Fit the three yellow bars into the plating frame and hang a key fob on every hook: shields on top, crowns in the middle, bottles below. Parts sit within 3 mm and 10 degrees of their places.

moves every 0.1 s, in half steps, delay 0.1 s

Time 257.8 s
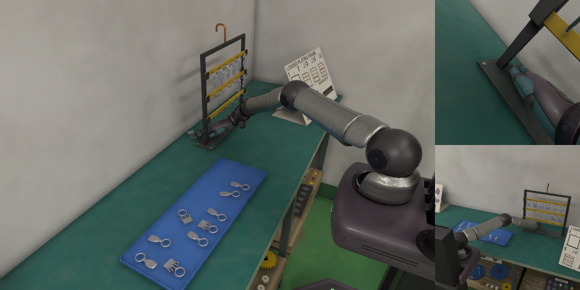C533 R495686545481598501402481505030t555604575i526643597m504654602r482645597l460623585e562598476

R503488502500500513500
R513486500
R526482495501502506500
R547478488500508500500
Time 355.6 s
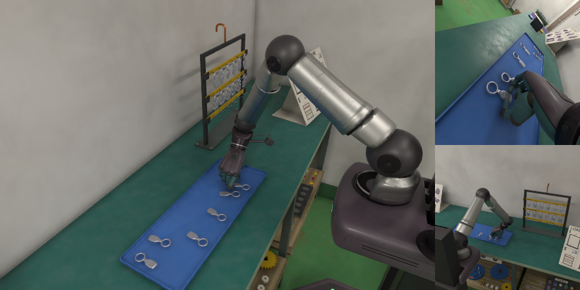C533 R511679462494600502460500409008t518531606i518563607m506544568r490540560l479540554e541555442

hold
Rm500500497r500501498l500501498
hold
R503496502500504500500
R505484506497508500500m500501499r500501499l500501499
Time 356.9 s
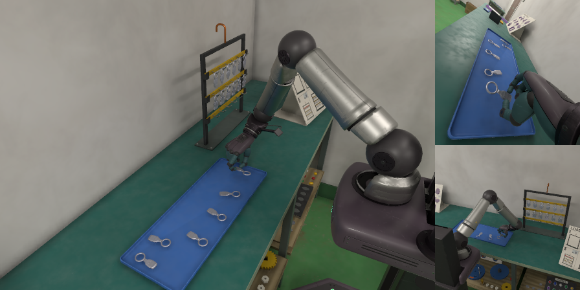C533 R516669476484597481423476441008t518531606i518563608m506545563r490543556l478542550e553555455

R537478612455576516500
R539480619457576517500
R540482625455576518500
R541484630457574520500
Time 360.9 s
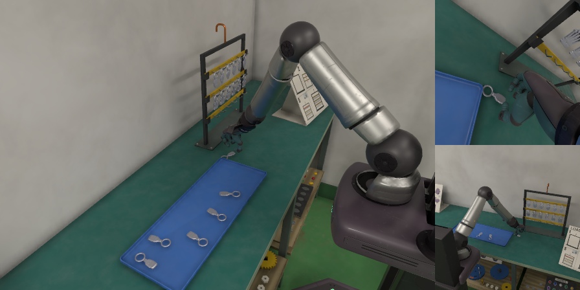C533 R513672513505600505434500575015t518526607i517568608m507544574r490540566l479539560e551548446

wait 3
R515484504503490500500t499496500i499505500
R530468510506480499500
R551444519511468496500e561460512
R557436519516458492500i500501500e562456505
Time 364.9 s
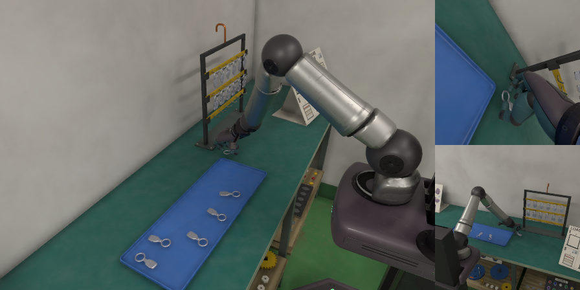C533 R509673511513595528414496551013t518527606i518566608m507544567r490542559l479541553e538553434

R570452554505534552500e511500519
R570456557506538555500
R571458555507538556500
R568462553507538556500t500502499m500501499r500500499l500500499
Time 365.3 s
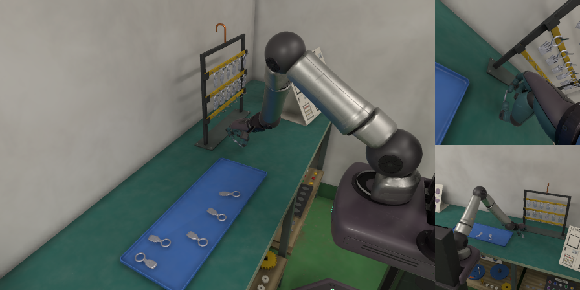C533 R519666520490595530430472566012t517527606i518565607m507544566r490542559l479541553e540552437

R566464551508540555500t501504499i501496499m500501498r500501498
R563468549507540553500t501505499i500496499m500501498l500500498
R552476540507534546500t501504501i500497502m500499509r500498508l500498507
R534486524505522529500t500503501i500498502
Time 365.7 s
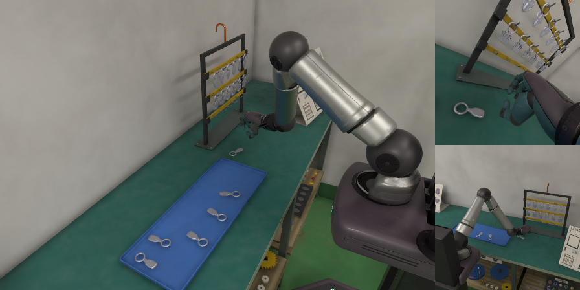C533 R528660528470587538458452577005t518532605i518559606m507545565r490542558l478541552e544554444

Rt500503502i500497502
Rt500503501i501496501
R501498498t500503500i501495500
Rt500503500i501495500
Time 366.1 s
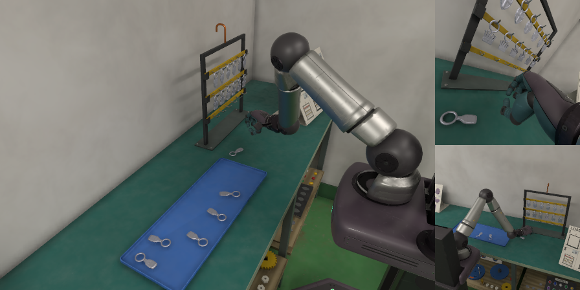C533 R531658531464584542469447579000t518535607i519556608m507543574r490540566l478539560e546555447

Rt500500499i500498500
R501500496497496498500t499487500i497517500
R497502490491490495500t499483500i497522499
R492508478480480490500t499488499i498516499
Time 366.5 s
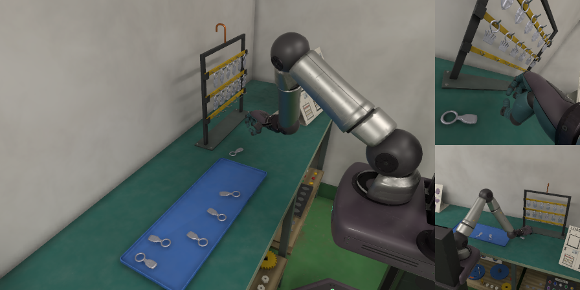C533 R531658531465584541467448579008t517530607i518562609m507544574r490540566l478539560e546555447

R483518464471472482500t499493500i499507499
R474526449464464475500
R468532440462460468500
R468530440464460465500
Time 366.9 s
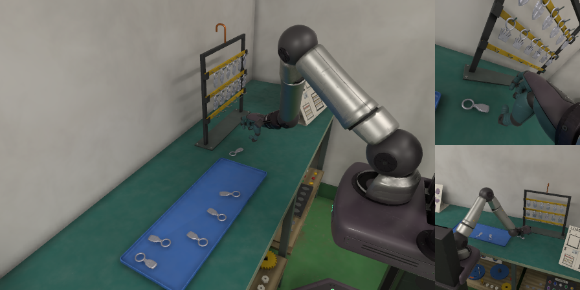C533 R527662524469593521450465579024t516520606i516574607m507544574r490540566l478539560e550551448

R468528447468462463500
R472524455471466462500e516488502
R473522464477468462500e501498498
R478520470483472464500
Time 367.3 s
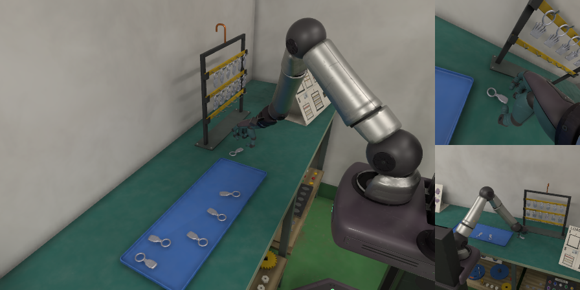C533 R523667514486599498430492571025t516519607i516574607m507544574r490540566l478539560e555547448

R480520477485474463500
R483522482489476466500
R487524487491480465500
R495528491494484472500
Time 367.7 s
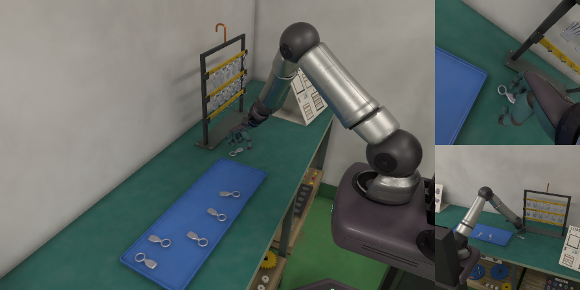C533 R520671511507599490421512560025t516519607i516574607m507544574r490540566l478539560e551549446

R496530495
R500528497
R501526498
R501518498
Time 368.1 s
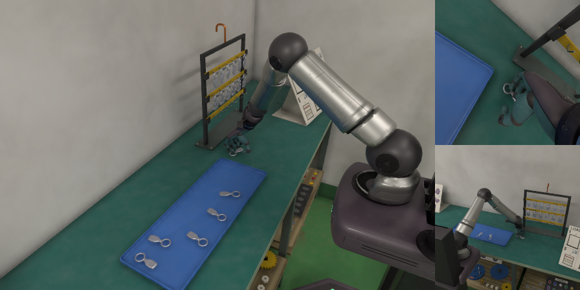C533 R519675510517598488419521555025t516519607i516574607m507544574r490540566l478539560e544554444

R503512500
R502506504
R504502508
R507502521500498500500i500501501
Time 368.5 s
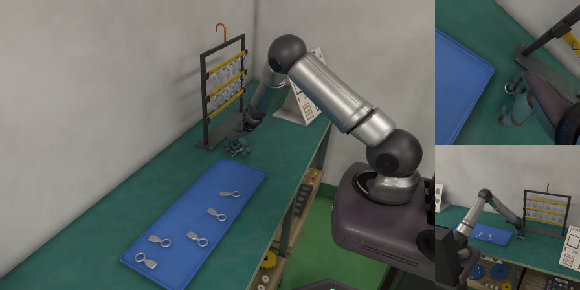C533 R519678510517598488419521555024t516519607i517573607m507544574r490540566l478539560e544556445

R511502534500494500500
R516502551500488500500i499503502
R522502560500484500500
R529502568500478500500e524534551
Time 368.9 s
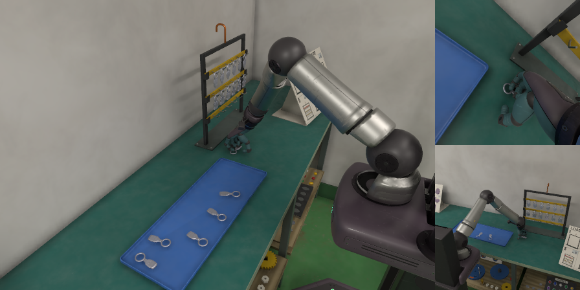C533 R520678516517598489417520551024t516519607i517573607m507544574r490540566l478539560e544558448

R533502571500474500500i499504502e530538556
R530504559498478499500e526534548
R522504537498486499500
R513504515
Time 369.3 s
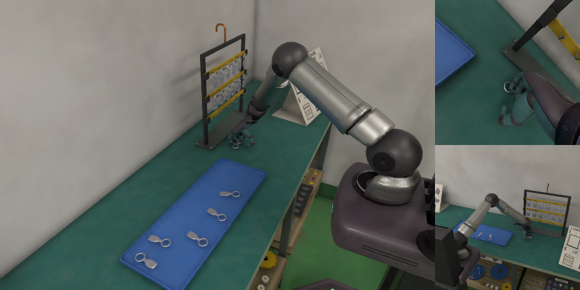C533 R524677526518598492411520540025t516519607i517575608m507544574r490540566l478539560e549563456

hold
hold
R520504523501492498500
R531504545501482498500
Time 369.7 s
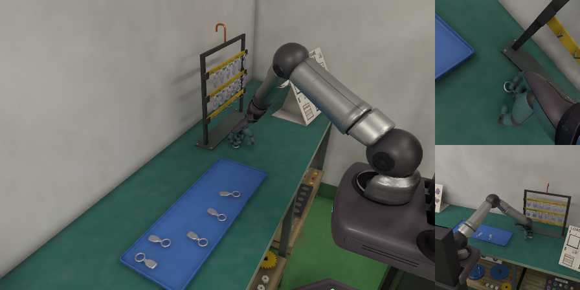C533 R525677527518598492410520538025t516519607i517575608m507544574r490540566l478539560e550564458

R542504560500476497500
R542504560498476499500i498501500
R539504551498480499500
R532504540498484499500
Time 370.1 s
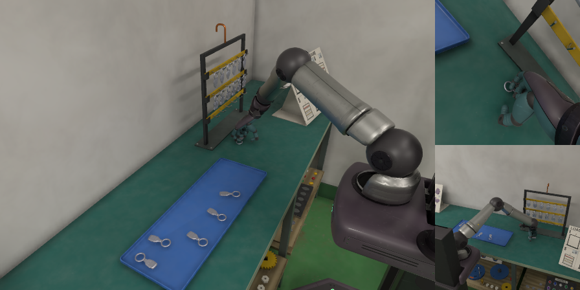C533 R530677536519598494406520526025t516519607i516576608m507544574r490540566l478539560e553569463

R524504528500488497500
R517502518501492498500i499499501
R509498507
R504490501
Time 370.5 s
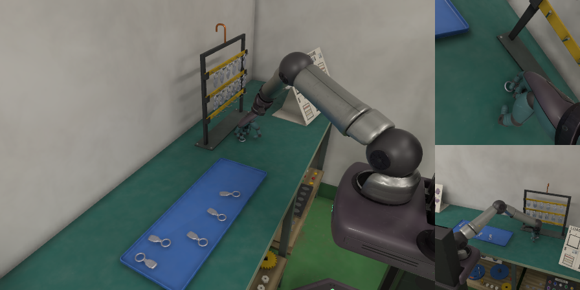C533 R533677541520598496404520520025t516519607i516576608m507544574r490540566l478539560e557573467

R502482497i499499500
R501472496500498500500t501504500i501494500
R499468492505490504500i501494499
R497468488510478510500i501494500
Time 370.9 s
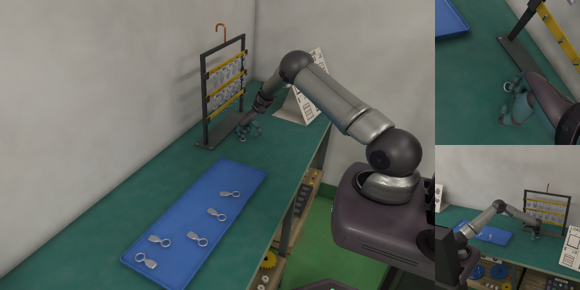C533 R534675541520598496404520519022t517521607i517572608m507544574r490540566l478539560e557572467

R493472477518466516500t500502500i500497500
R492478468522454520500i500499500e535452497
R489484461528448522500t499499499i500499499e542450497
R489488459530448523500t500501499i501497498m500500499r500500499l501500499
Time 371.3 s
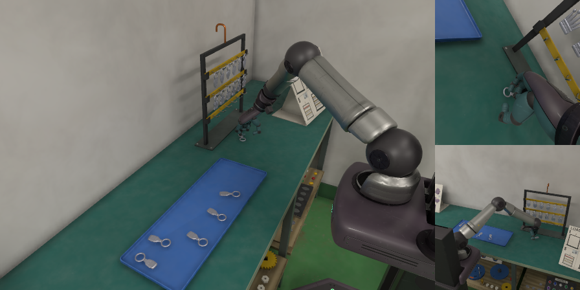C533 R532671538513599507401513505017t517524607i517568608m507544574r490540566l478539560e560565466

R491494463530452520500t500502500i500501500m499500500r500501500l501500500
R492498468527458518500t500502500i500499500
R494504478522468514500i499502501r500500501
R498506486515476509500i500501500
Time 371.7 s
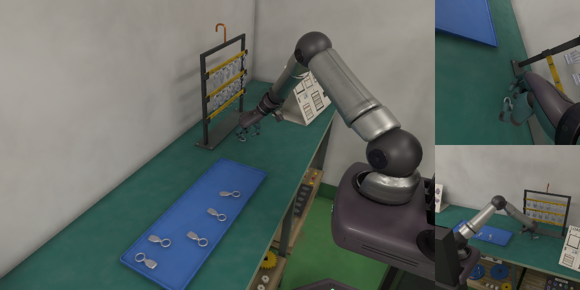C533 R530670533495596526403502476015t517525606i517567607m506543574r490541566l479539560e566559466

R501504493509486507500
R501502496t501500500
R500500497502498501500
hold
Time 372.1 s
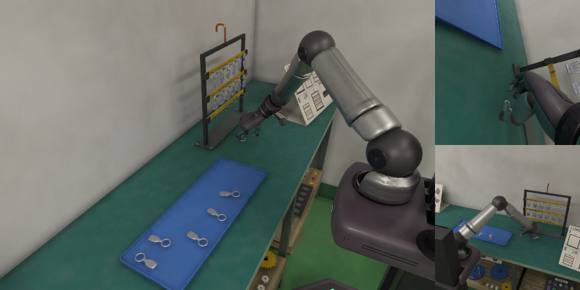C533 R529671532489595531405500468015t517525606i517568607m506544574r490540566l479539560e569558467

hold
hold
hold
R509478505500514500500
R517458513497530500500
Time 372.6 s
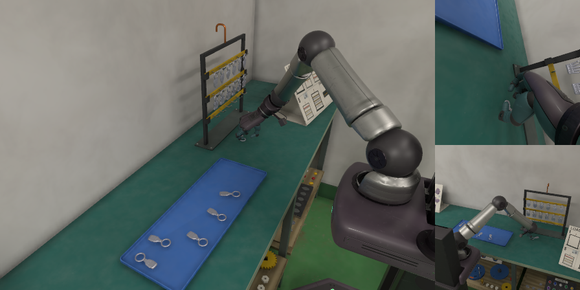C533 R529671532490595531405500468015t517525606i517568607m506544574r490540566l479539560e569558467

R526444528490550500500
R526450538480564500500
R514490544467566500500
R498534544460562502500
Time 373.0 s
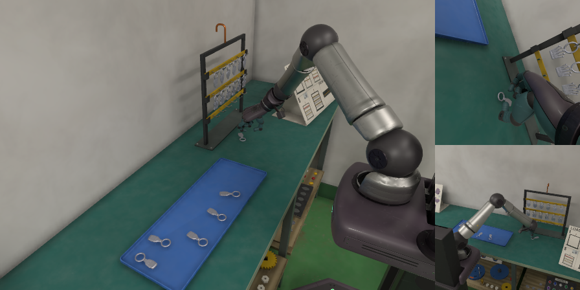C533 R533663536498597526400499495015t517525606i517568607m506544574r490540566l479539560e569554464

R488570531458548503500
R482578519462534503500
R487566507475520503500e495566532
R493548502
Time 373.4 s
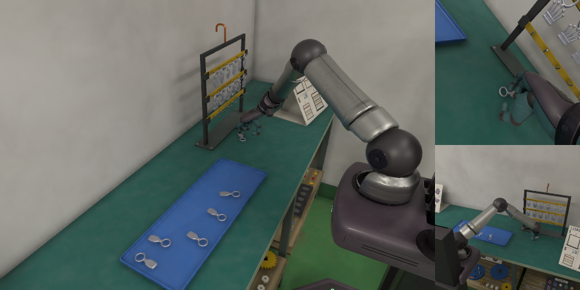C533 R531674541501600503402500522015t517525606i517568607m506544574r490540566l479539560e565564468

R498530499
R501518498
R501510498
hold
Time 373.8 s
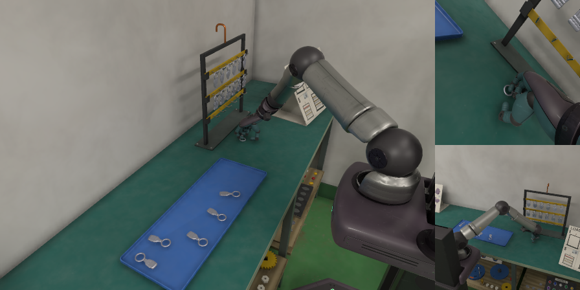C533 R531679541500600500403500524015t517525606i517568607m506544574r490540566l479539560e565570471

R508502496
R517502491500502500500
R533502483500504500500
R548500474500508500500
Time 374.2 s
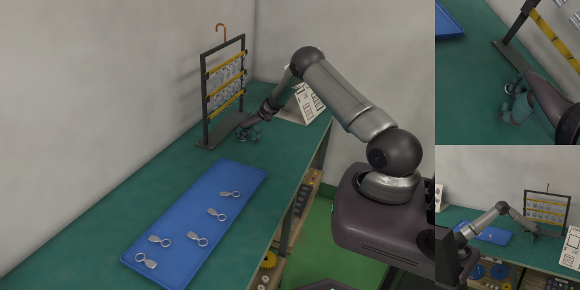C533 R532680541500600500403500525016t517525606i517569607m506544574r490540566l479539560e565570471

R564498466500510500500i500499501
R576498460500510500500
R587500456500510500500i500498500
R594500454500512500500i500498500
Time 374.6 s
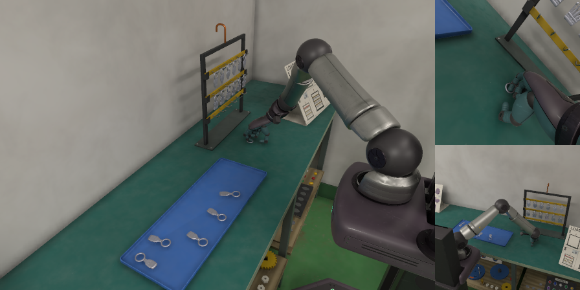C533 R541679536499600500404499529016t517525606i517569608m506544574r490540566l479539560e569565471

R595500452498512499500i500497500
R592500453498512499500e546464496
R584500457500512497500
R575500462501510498500i500498499
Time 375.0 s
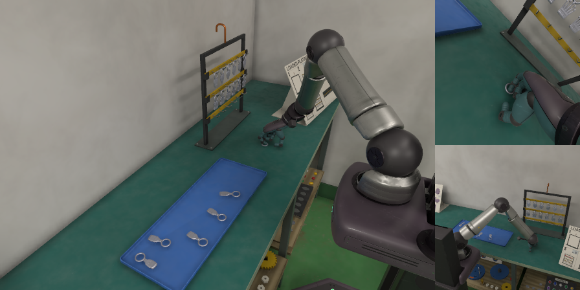C533 R557679528499600500407499536015t517525606i517568608m506543574r490540566l479539560e576558470

R559500470500508500500
R546500477
R528500484
R517498491500502500500
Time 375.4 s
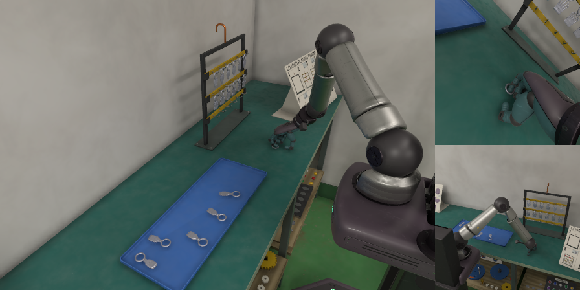C533 R567679524499600500409499540015t517525606i517568608m506543574r490540566l479539560e582555469

R508494496
R501486498
R499476502498504499500i500499500
R495466506500510500500i500501500
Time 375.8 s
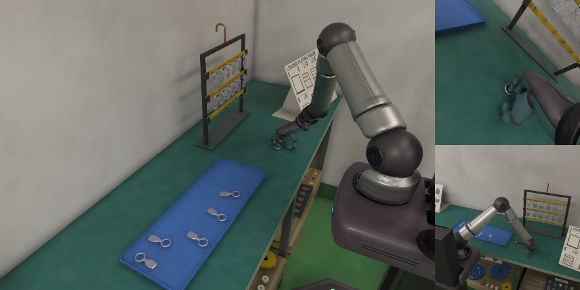C533 R568679523499600500409499541015t517525606i517567608m506543574r490540566l479539560e583554469

R492460517500522500500
R488458526500534500500
R484462531500542500500
R484472528500542500500
